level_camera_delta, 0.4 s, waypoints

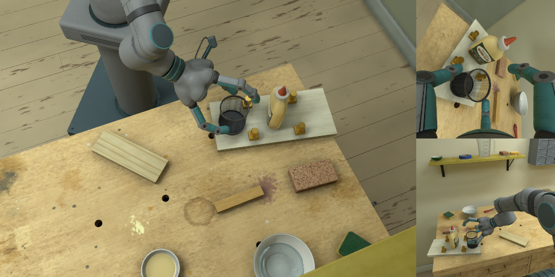R 93 879 485, 80 58 -17, 9 -40 -91, 113, tips 0 -67 179, 57 33 179, -58 33 179. Camera 1003, 2 91 41, 100 -2 0

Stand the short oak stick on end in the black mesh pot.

R470440460500499500499t500500500i500500499m500500500
